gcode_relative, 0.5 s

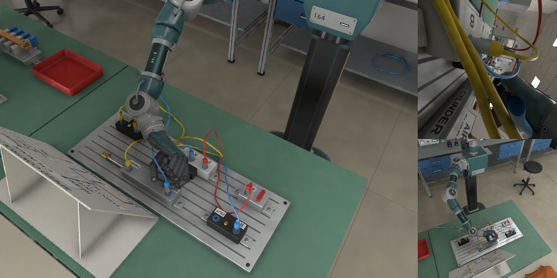R 748 -106 73, 82 33 -47, -34 94 7, 2, tips 18 34 106, 19 57 108, 6 45 62, -10 43 55, -22 42 51. Base. Camera 1082 217 782, -56 -35 -75, -56 83 3

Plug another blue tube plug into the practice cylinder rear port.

G91 G1 X-0.4 Y0.4 Z-3.1 A0.0 B0.0 C0.0 S0.0
M100 (index) -0.1 -0.8 -0.9
